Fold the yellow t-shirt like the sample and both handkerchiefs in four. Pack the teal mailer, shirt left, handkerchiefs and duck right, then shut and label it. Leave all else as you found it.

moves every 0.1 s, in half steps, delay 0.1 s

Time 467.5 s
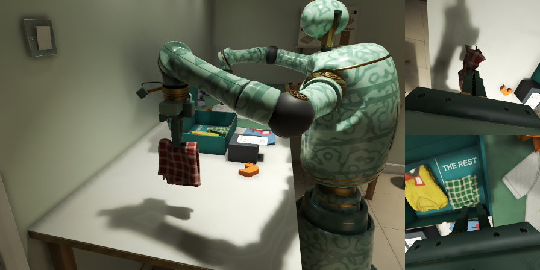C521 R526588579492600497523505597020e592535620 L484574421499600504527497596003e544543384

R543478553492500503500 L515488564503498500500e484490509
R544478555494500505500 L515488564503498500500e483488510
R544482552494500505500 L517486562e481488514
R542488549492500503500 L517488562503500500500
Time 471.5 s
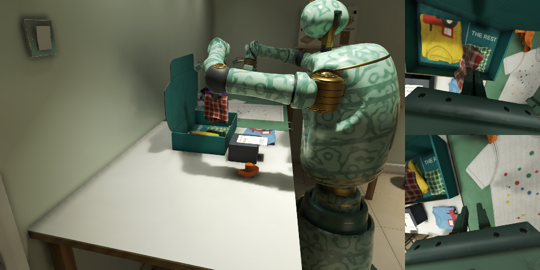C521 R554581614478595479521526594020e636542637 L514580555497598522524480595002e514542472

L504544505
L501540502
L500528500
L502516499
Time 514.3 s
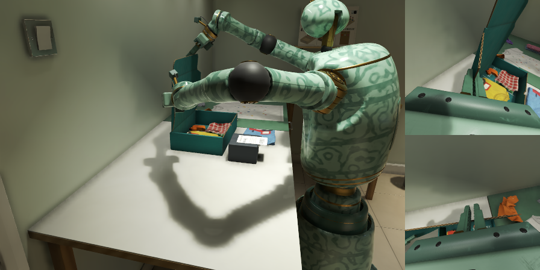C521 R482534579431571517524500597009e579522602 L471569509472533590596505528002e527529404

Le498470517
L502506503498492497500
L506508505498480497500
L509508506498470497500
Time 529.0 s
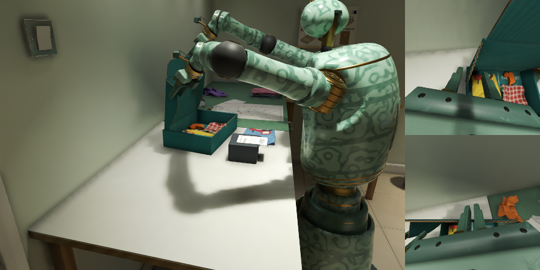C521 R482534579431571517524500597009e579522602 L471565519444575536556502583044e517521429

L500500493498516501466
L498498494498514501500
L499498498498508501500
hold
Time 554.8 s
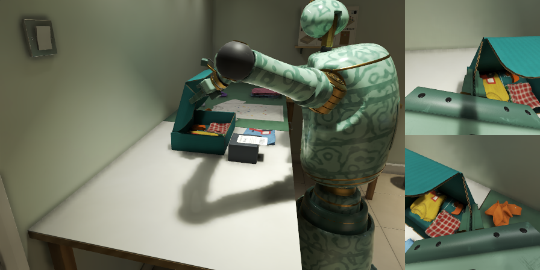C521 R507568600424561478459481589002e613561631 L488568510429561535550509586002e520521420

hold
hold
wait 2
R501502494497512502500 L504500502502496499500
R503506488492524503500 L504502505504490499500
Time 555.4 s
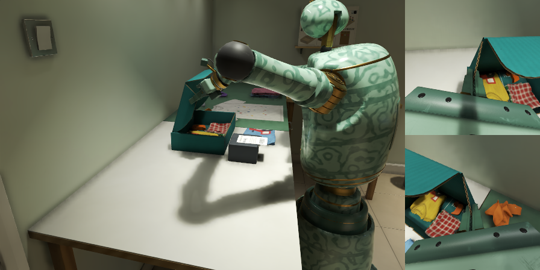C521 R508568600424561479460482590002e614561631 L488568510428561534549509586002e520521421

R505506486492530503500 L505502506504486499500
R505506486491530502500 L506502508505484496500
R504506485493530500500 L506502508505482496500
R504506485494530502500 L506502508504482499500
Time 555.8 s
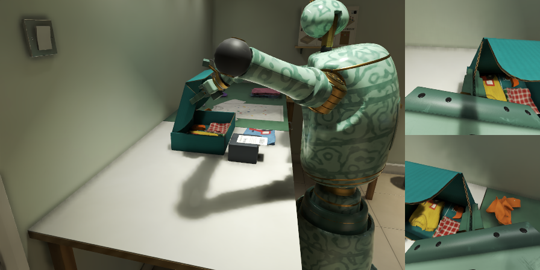C521 R509568597419558495486489598002e613562631 L489569511424560527537505593002e519518427

R504506485492530503500 L506502508504484499500
R501506484492530503500 L506502508504484499500
R502506483494530505500 L508504507506484501500
R502508483494528505500 L509504508507484502500
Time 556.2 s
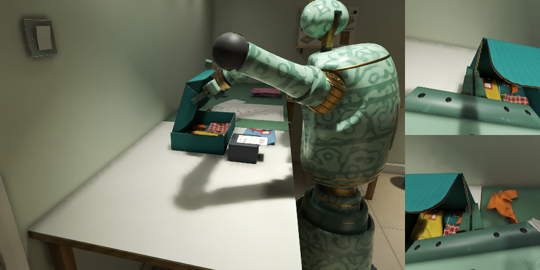C521 R509569594417555510509496599002e609564629 L490569513421558520525501597002e518515435

R504508485495526506500 L510506507507486502500
R504508485495526506500 L510506507505486504500
R505510484497522510500 L512510506505488506500
R506510485497520512500e485514486 L514510505506490508500
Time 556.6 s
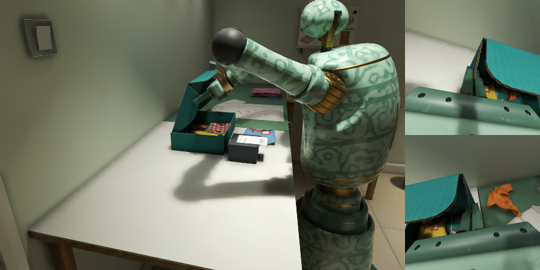C521 R511570591417551524529503596002e604567626 L492571514417554513513497599002e518513443

R509512486500516513500 L516512501504492509500
R510514487500512513500 L517514500506496511500
R516518491504508515500 L520516500504500515500
R517520492505504514500 L522518499504502515500
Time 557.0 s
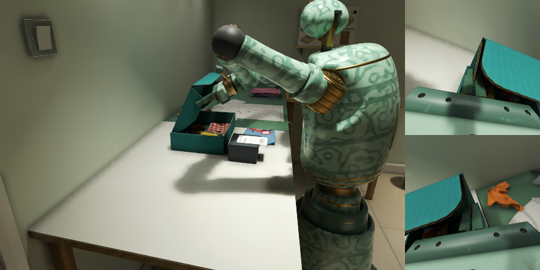C521 R513573589414541531537509592002e605572624 L495573514411545511509493599002e518512450

R518522494508500514500 L522520499502502516500
R515522494507500512500 L522520499502502516500
R511516494505500506500 L516514501500502510500
hold
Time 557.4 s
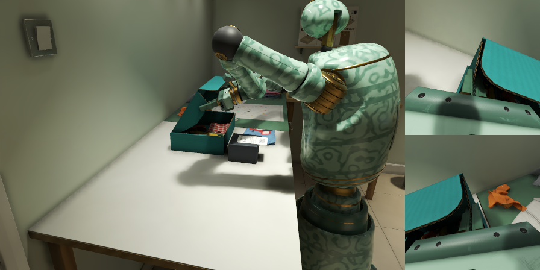C521 R516576588410530532536510593002e610577625 L498577513407534512510491599002e519513459

R500504497
hold
R500506497502500496500 L504502502
R505514496504500502500 L507508500501502504500
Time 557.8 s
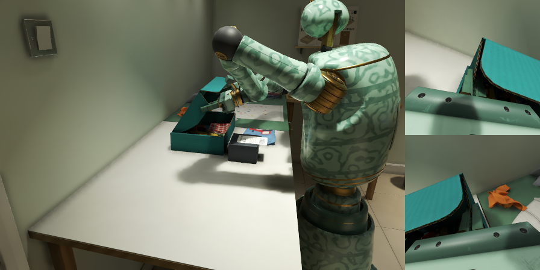C521 R516577588410530532537510593002e610577625 L498577513407534512510491599002e519513459

R510522497504500509500 L513514498501502512500
R513528498506500511500 L516518498501504514500
R514530499507498510500 L518520497499504516500
R516532501510496510500 L516522495498506517500
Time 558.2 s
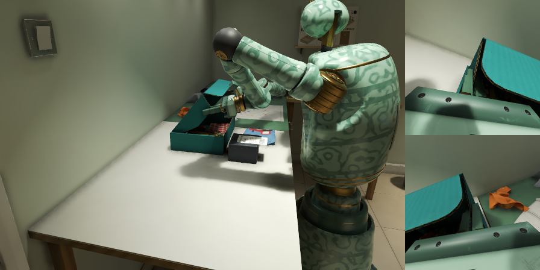C521 R519580587407518532534511593002e616581625 L501581512404523514512491599002e520514469

R515532504510494510500 L515522496496508515500
R511528504509494506500 L512520496495508514500e510516547
R510524503508496504500e518498507 L510516497493506510500e508516537
R505518504 L507510500494504505500
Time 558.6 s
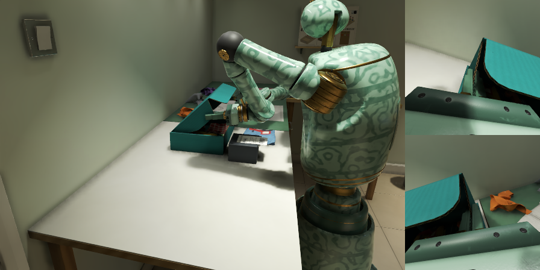C521 R521585588404507529529507595002e622582626 L503585511402512518518495598002e524517481

R502512503504500495500 L504504502497502500500
L503502500
hold
hold
R502510503501502494528
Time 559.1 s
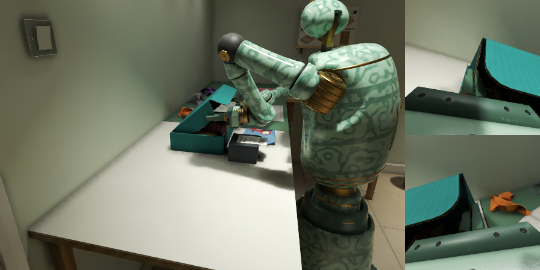C521 R521585588404506528528506596002e622581627 L503585511402511519518495598002e524517482

hold
R504504505499500496500
R506500501500498497503
R513500498502494499500
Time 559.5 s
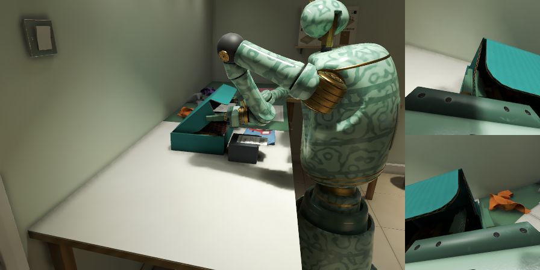C521 R522586588404508528528506596033e623581627 L503585511403512519519496598002e523517481

R521498494502490499503
R529498496500486500500
R535496494500482500500
R541496494500478500500
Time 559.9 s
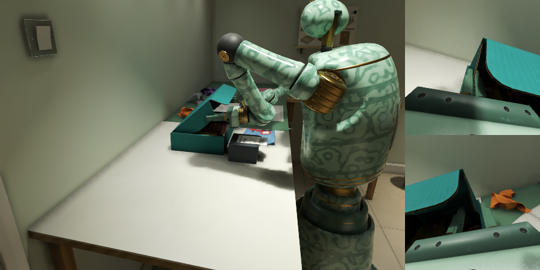C521 R528586587402508518518505598036e631577630 L503585511403512519519496598002e523517481

R543496498500476500497
R534496505500476497500
R524494515504480495495
R514492532508484491500
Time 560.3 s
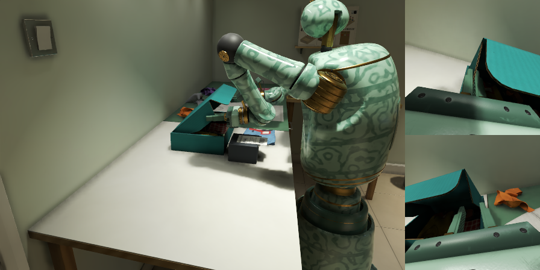C521 R535585587400509503504505600028e643568634 L503585511403512519519496598002e523518481

R511492544512486489494
R510492553513488488500
R511490552513488488495
R507490540515488486500
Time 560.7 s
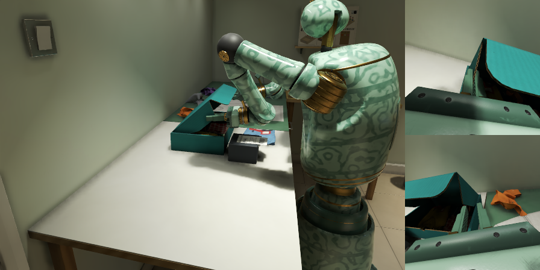C521 R537583596402518495494496600017e653557635 L503585511403512519519496598002e523518481

R500490527517486482496
R494488519520484480500
R489484516522482479496
R484484515523480478500
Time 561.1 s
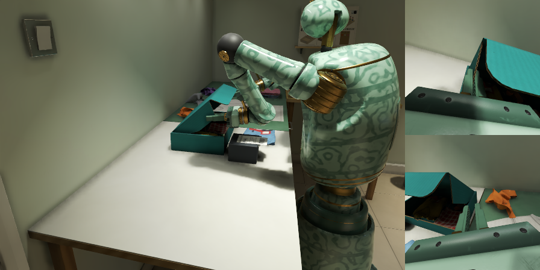C521 R536581602407533487480483597009e655551635 L503585511403512519519496598002e523517481

R480484513524480479500
R477484512523480478500e463466508
R477484512523480478491
R476484508523480478500
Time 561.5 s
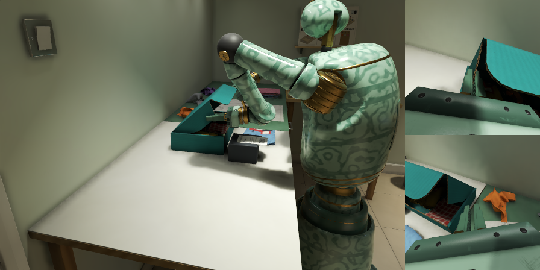C521 R531577606415550481463472589000e647545636 L503585511403512519519496598002e523517481

R476488505523480478500
R475488504522482479500
R475490504520484480500
R473490500520484483500
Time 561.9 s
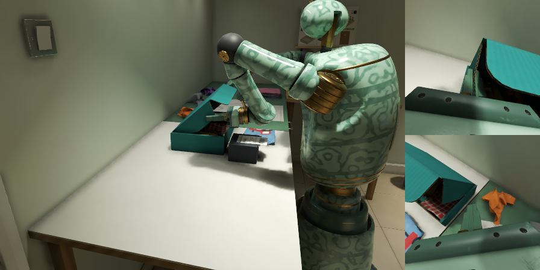C521 R527575606426564479449466579000e636539636 L503585511403512519519496598002e523517481

R472490496520484483500
R470490493521484482500
R468490491521484482500
R467492490521486482500
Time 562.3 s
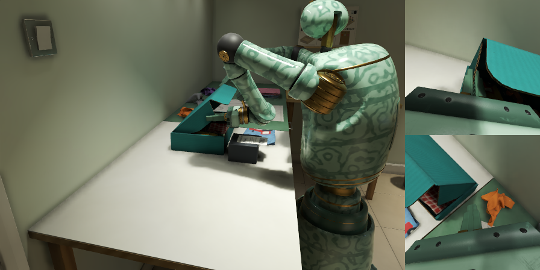C521 R520573605439577482434463565000e623534634 L503585511403512519519496598002e523517481

R469492488521486482500
R469494486520484480500
R468492484518484481500
R468492481520484483500
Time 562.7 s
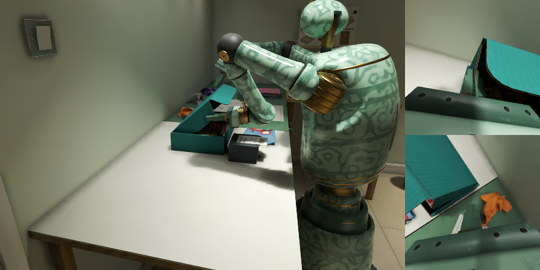C521 R513572602453587487422465551000e609528628 L503585511403512519519496598002e523517481

R468494481520484483500
R470498480518486484500
R469500478516490488500e445478457
R468502474513492490500
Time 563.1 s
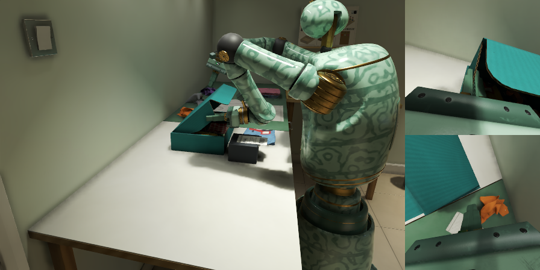C521 R506572598464593494413469539000e596524620 L503585511403512519519496598002e523517481

R467504470511492492500
R466514465510494493500
R464516462508494494500
R463516458508494494500
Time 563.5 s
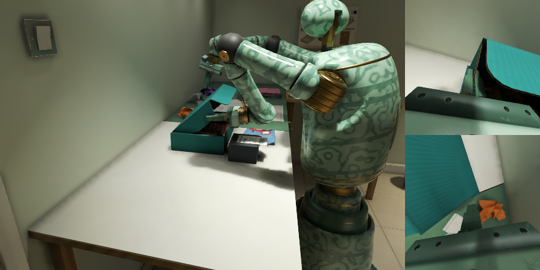C521 R500574592470595498410472533000e585524610 L503585511403512519519496598002e524517481

R464516455508494494500
R466520451510494493500
R469522448510494493500
R472522446508494494500
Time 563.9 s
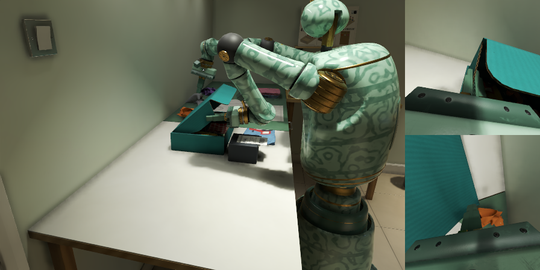C521 R492578582475597503407476527000e574526598 L503585511403512519519496598002e524517481

R476522445508494494500
R481520444508494497500
R484522442504496499500e476508451
R485522444
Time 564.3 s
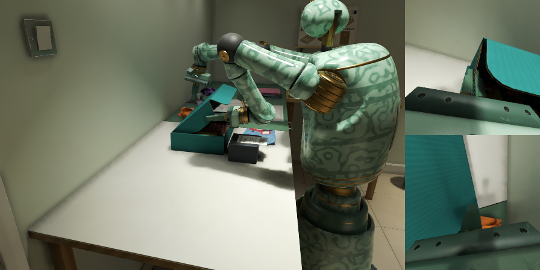C521 R487584569479598507405479521000e568530586 L503585511403512519519496598002e523517481

R486520445
R490518453
R491514462 L500500500500500500500
R494510475500500500500
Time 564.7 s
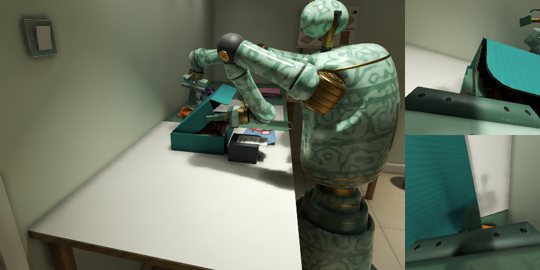C521 R484588559479598507405478521000e565532578 L503585511403512519519496598002e523517481

R496506485
R500502493
hold
hold
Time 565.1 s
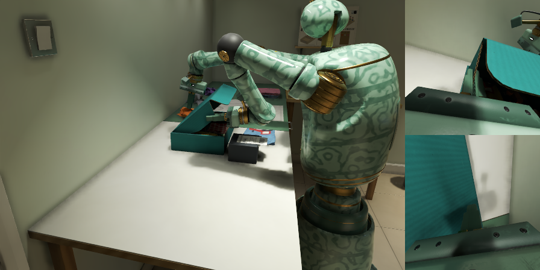C521 R484589557479598507405479521000e564533576 L503585511403512519519496598002e523518481

hold
hold
R500500500
hold
hold
R500500500
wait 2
R503500500
R504500499
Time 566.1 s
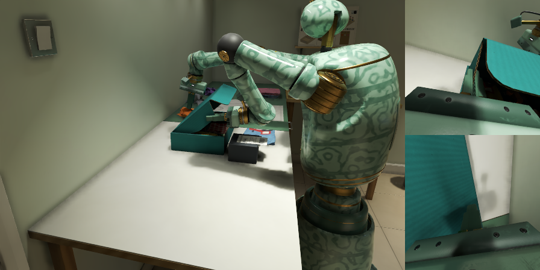C521 R484590557479598507405479521000e564533576 L503585511403512519519496598002e523518481

R504500499
R506502498
R507502500
R506502501
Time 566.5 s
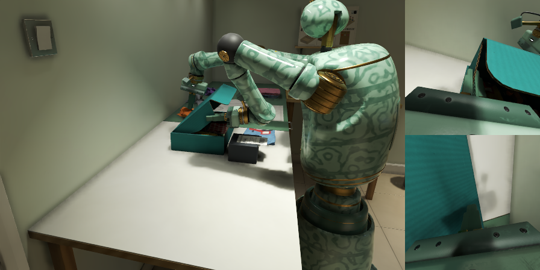C521 R485590556479598507405478521000e564533578 L503585511403512519519496598002e523518481

R504502499
R506504498
R506504498
R506502501
